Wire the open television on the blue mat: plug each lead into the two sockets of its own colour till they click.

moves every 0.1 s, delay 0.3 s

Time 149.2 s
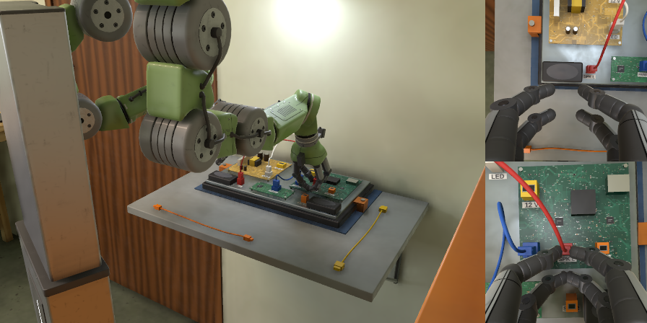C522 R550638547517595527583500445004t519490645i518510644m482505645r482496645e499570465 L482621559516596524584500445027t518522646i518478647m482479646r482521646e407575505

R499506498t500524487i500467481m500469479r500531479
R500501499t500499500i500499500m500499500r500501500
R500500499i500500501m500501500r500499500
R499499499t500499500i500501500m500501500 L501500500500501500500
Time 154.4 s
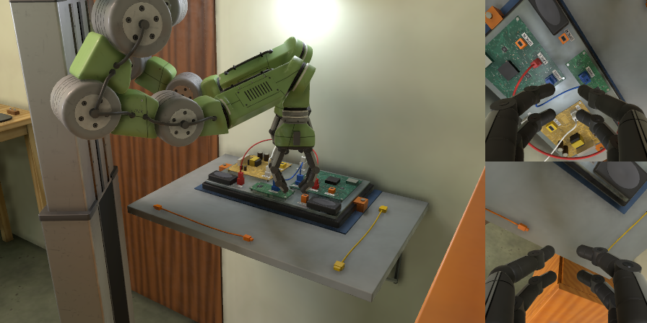C522 R531617499499598480600500499026t519479647i518521647m482522647r482479646e467566471 L535612554500600500405500468027t518522646i518478647m482479646r482521646e463575560

R484507500493485499500 L499499505500519500500e499498501
R482507500491481498500 L499499505500524500500e500497501
R481507500490478498500e492507497 L500499504500526500500e501499501
R482506501490478497500 L502500503500526500500e503499500
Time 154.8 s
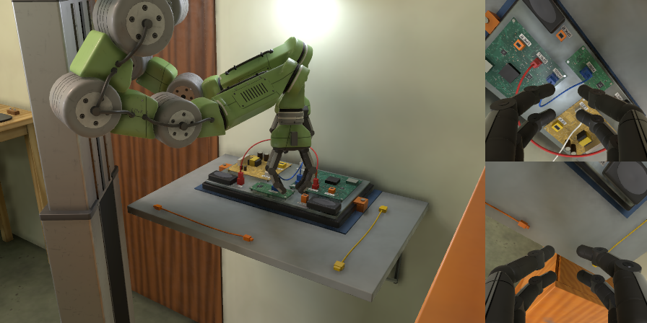C522 R529618500502597476600500509026t519479647i518521647m482522647r482479646e466567471 L535613556500600500402500480027t518522646i518478647m482479646r482521646e463575560

R484506502491479496500 L504500503500526500500
R484506501491480496500 L503500502500526499500e503499500
R484505501492481496500 L503499500500526499500
R483506501493481495500 L502499499500526500500
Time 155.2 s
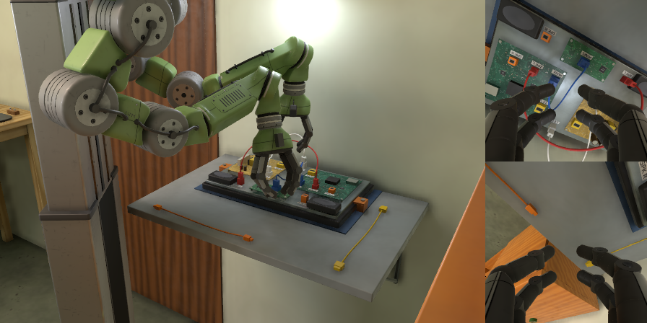C522 R522621500516592465592500540026t519479647i518521647m482522647r482479646e459571468 L536613557499600500402499518027t518522646i518478647m482479646r482521646e463574561

R483506501493482494500 L503499498500526500500
R484506500494483494500 L503499497500526500500e504498499
R485506500495484495500 L503499496500526500500
R485507500496486495500 L504499496500526500500e503497499
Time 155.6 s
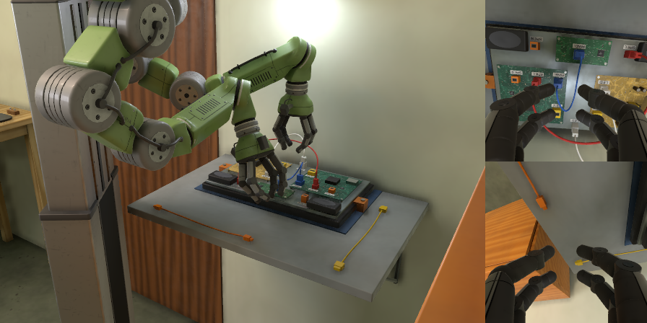C522 R516623500533586461576500565026t519479647i518521647m482522647r482479646e453576462 L538613558500600499416500554027t518522646i518478647m482479646r482521646e465575561

R485509500497489496500 L504500496500526499500e503498499
R485510500498493498500 L503500495500526499500e503498499
R486510500499497499500 L503500494500526500500e504499499
R488511500 L504499493500526500500
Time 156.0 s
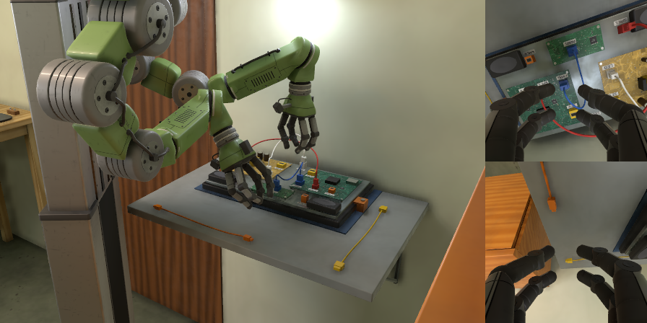C522 R510626501548580464560500580026t519479647i518521647m482522647r482479646e449578454 L540612556499600500443500582027t518522646i518478647m482479646r482521646e467574560

R490513500 L503499493500523500500
R491512500 L503499493500519500500e503499498
R493511499 L502499494500515499500e502498499
R495509499 L501500495500511499500
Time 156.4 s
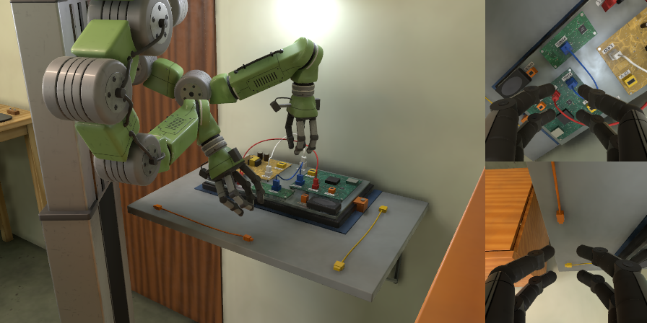C522 R505631501551578465556500583026t519479647i518521647m482522647r482479646e449579450 L542613553500600500478500598027t518522646i518478647m482479646r482521646e469574560

L500500497
L500499499500501500500
R499500500
hold
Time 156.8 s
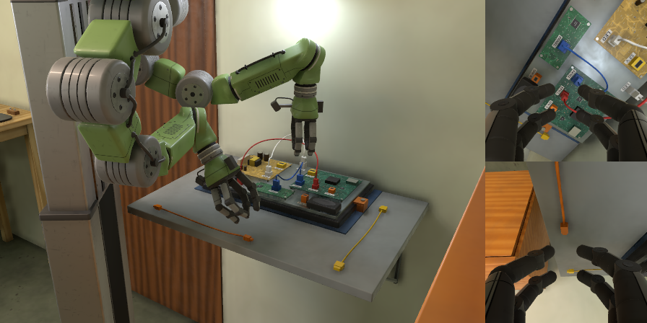C522 R503635501551579465556500583026t519479647i518521647m482522647r482479646e449579449 L543613551500600500498500600027t518522646i518478647m482479646r482521646e470573559

R499501500
R500505500497499496500
R500510499494499492500
R500513499492499488500
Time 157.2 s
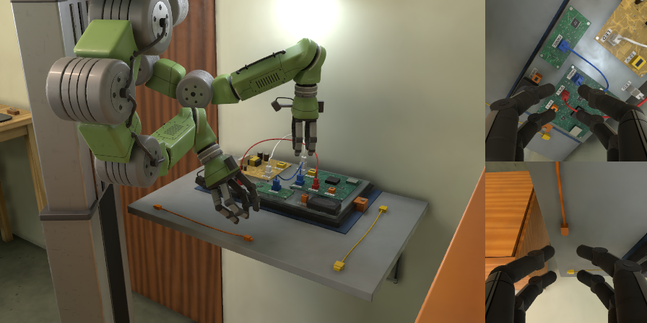C522 R503635501551579465556500583026t519479647i518521647m482522647r482479646e449579449 L543613551500600500498500600027t518522646i518478647m482479646r482521646e470573559

R500515499491499486500
R500515499492499487500
R500513499493499489500
R499512500495499492500
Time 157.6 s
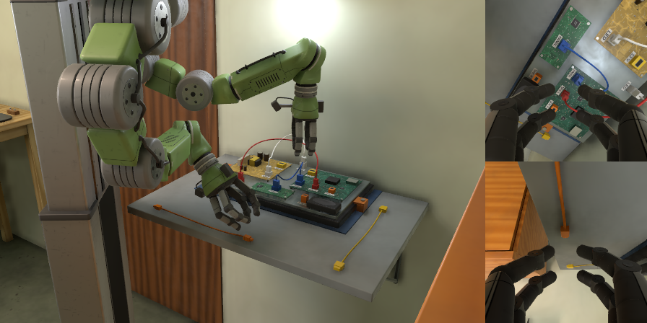C522 R503640500561568459555500583026t519479647i518521647m482522647r482479646e451581451 L543613551500600500498500600027t518522646i518478647m482479646r482521646e470573559

R499511499497499495500
R499508499
R499505499
hold
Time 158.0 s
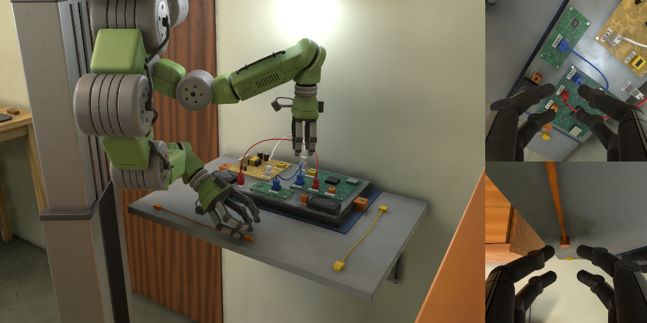C522 R504645500571554454554500584026t519479647i518521647m482522647r482479646e452585456 L543613551500600500498500600027t518522646i518478647m482479646r482521646e470573559

hold
hold
R500500501500502500500t500505500i500495500m500494500r500504500
R500500501501504500500
Rt500505500i500495500m500494500r500504500
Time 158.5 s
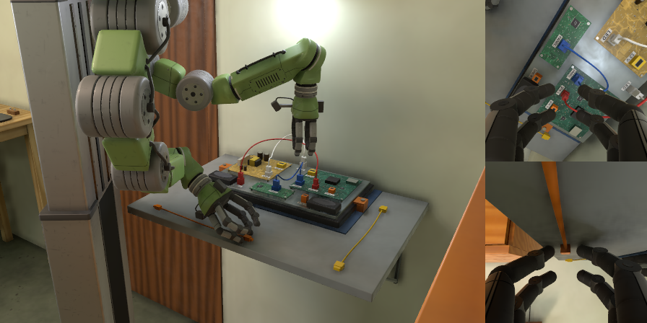C522 R504647499571553454554500584026t519479647i518521647m482522647r482479646e453586457 L543613551500600500498500600027t518522646i518478647m482479646r482521646e470573559

R498499500t500505500i500495500m500494500r500504500
Rt500505500i500495500m500494500r500504500
Rt500505500i500495500m500494500r500504500
Rt500505500i500495500m500494499r500504500
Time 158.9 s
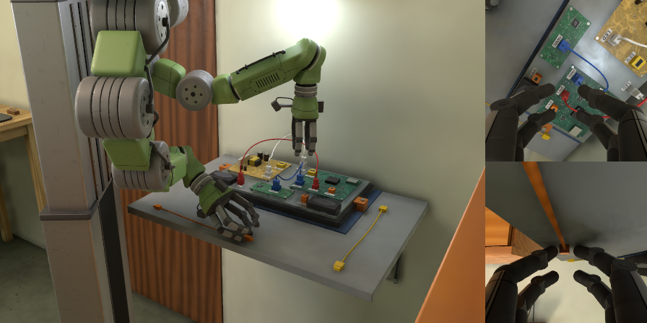C522 R504647500570553452557500582017t519483647i518517647m482516647r482483646e453586458 L543613551500600500498500600027t518522646i518478647m482479646r482521646e470573559

Rt500500499i500500499m500494500r500504501
Rt500499499i500500499m500494499r500504500
Rm500496500r500505500
Rr500506500
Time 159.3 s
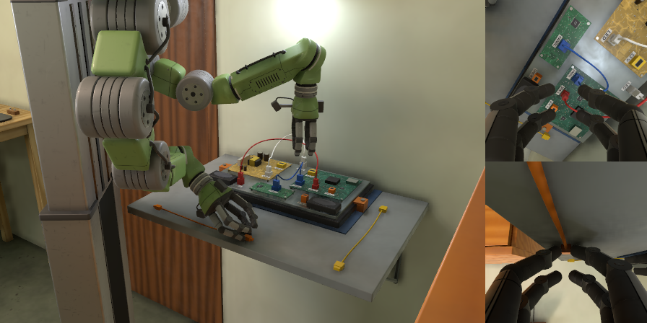C522 R504647500570553452557500582009t519488647i518513647m482510647r482487646e453586458 L543613551500600500498500600027t518522646i518478647m482479646r482521646e470573559

hold
Rt500509497i500487495m500487494r500513494
Rt500526486i500464478m500464474r500535475
Rt500538472i500450456m500450450r500549452
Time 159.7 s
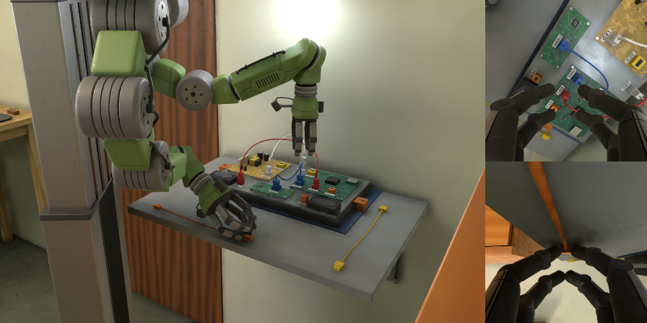C522 R504647500570553452557500582011t519487646i518514647m482505647r482491647e453586458 L543613551500600500498500600027t518522646i518478647m482479646r482521646e470573559

Rt500540468i500448450m500449443r500551446 L498499499500501500500
R500498499501500502500m500449444 L496499497500503500500
R500495499502500504500t500538470r500550447 L493500494500505499500
R502491498504500506500m500450445 L489502490500509498500
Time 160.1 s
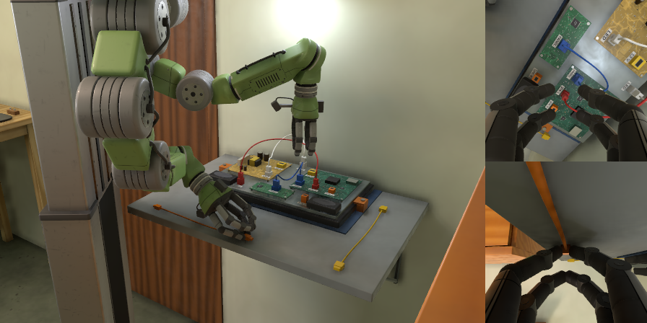C522 R504647500570553452557500582005t519490645i518511645m482504646r482495646e453586458 L543613551500600500498500600027t518522646i518478647m482479646r482521646e470573559

R504488496506500508500 L486505487500515498500e485506500
R508485493508500511500e493494481 L482507485500521497500e480506501
R512484491509500513500e489495481 L478507482499525497500e476507502
R514484489508500513500 L477506482498527497500e476508503
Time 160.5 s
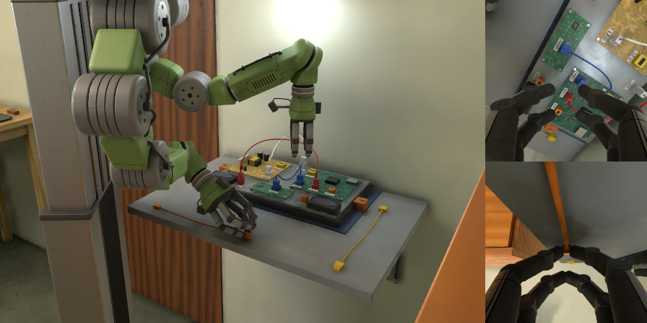C522 R504645499567559454557500582004t519491644i518511645m482503645r482495645e452585456 L541613549501600500506500600027t518522646i518478647m482479646r482521646e467575559

R516485489508500512500 L478505483498527497500
R517488489508500511500 L478506483498527497500
R518489488507500510500 L479506484498527497500
R518490488507499510500 L479506486497527498500
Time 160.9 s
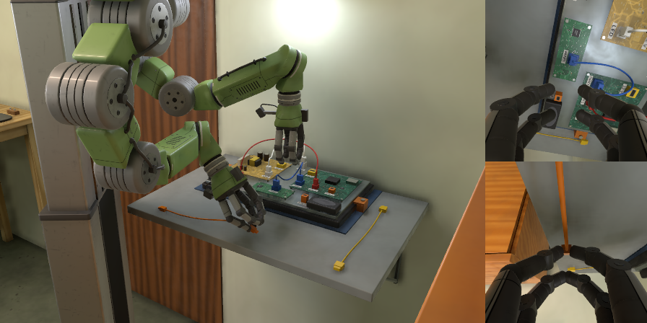C522 R509639496554575462557501582004t519491644i518511645m482503645r482495645e448582449 L532616541505600498540500591027t518522646i518478647m482479646r482521646e458578560

R518491488507499510500 L479505486497527498500
R518492488506500510500 L479505486497528498500
R519492489506499510500 L479505486496528499500
R520493491506498510500 L480505488496527499500
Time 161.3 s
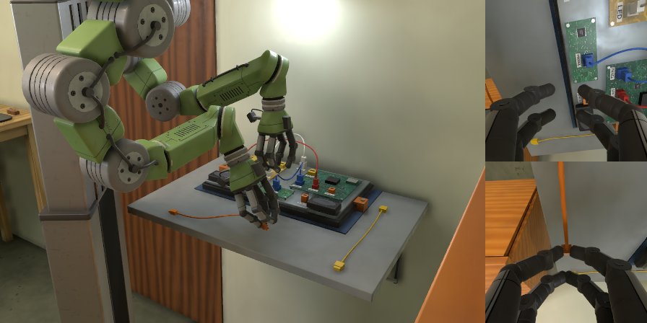C522 R516635491540587472557500582004t519491644i518511645m482503645r482495645e442580449 L523618534508599492573500568027t518522646i518478647m482479646r482521646e449582562

R522494494506497509500 L481505488496527499500
R524494499506495509500 L481505489496527500500
R525495503506493510500 L481505489496527500500
R526496507506492510500 L482506490496527500500
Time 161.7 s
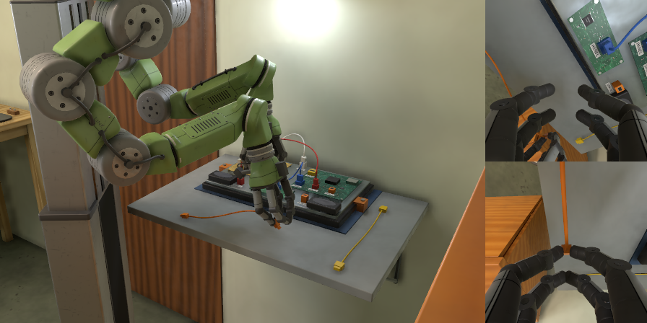C522 R524632487526595482555501583004t519491644i518511645m482503645r482495645e444580456 L514621528506599484595500533027t518522646i518478647m482479646r482521646e443585564

R527496511505491510500 L482505490496527501500
R526496515505489511500 L483505490496527501500
R525496519505488511500t499537471i500447449 L483506491496527501500
R524496522504487511500 L484506492497527502500
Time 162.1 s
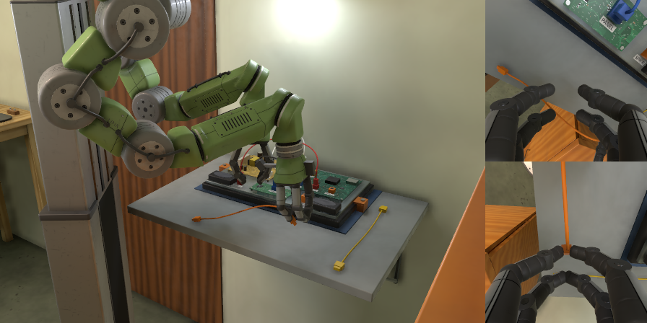C522 R535630488513599493547500588004t519491644i518511645m482503645r482495645e456579464 L506623523499597478600500492027t518522646i518478647m482479646r482521646e440586566

R521497524504487511500 L484506492497527502500
R518498527504486512500 L485506492497527503500
R514498529503486512500 L486507493497527503500
R510498530502486513500e542489522 L487507493497527503500e507492498
